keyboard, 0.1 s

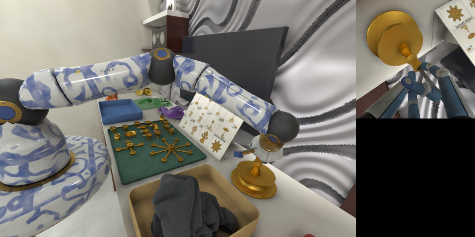R 316 342 483, 29 75 59, 28 -66 70, 33, tips 0 38 99, 14 13 151, -15 -2 146. Base. Camera 1255, 1 39 92, 100 -4 0

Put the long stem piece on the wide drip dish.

> x12 thumb 0 -4 1 index 1 1 0 middle 1 6 1 B 0 0 0.1
